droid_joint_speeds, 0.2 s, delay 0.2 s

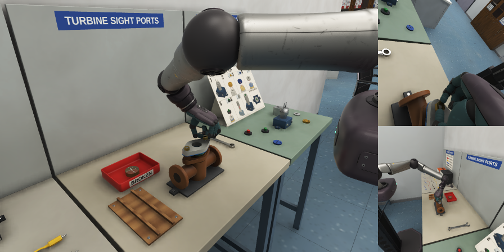R joints -36 90 -67 71 -132 -84 -61, 536 -50 136, 1 0 -100, -81 -59 -1, 4, tips 17 32 106, 18 60 108, 7 43 70, -10 40 62, -21 40 56. Torso joints 920. Base. Camera 121 543 505, 58 -71 -40, -78 -63 -1

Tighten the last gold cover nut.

[0.50, -0.13, 0.23, -0.04, 0.78, -0.29, 1.67, 1.00, 0.000, 0.000, 0.000, 0.000, 0.000, 0.000, 0.000, 0.000, -0.008, 0.000, 0.002, -0.007, -0.001, 0.001, -0.005, 0.000, 0.000, 0.000, 0.00]
